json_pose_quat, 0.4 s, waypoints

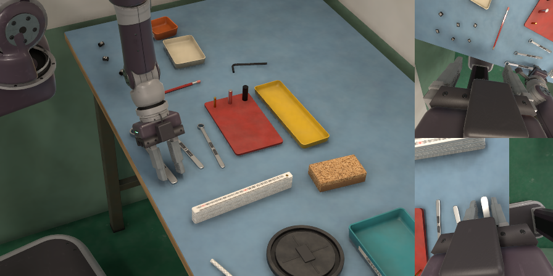R 310 -287 20, -2 -50 -87, -100 4 0, 33. L 412 36 237, 0 0 -100, 0 -100 0, 94. Camera -221 -1220 1069, 42 62 -66, 83 -55 1
{"right": {"position": [0.310, -0.287, 0.020], "rotation": [0.187, 0.669, -0.696, 0.181], "gripper": 0.033}, "left": {"position": [0.412, 0.036, 0.237], "rotation": [0.001, -1.000, 0.000, 0.001], "gripper": 0.094}}

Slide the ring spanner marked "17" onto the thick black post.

{"right": {"position": [0.310, -0.287, 0.016], "rotation": [0.186, 0.670, -0.696, 0.180]}, "left": {"position": [0.412, 0.035, 0.237]}}
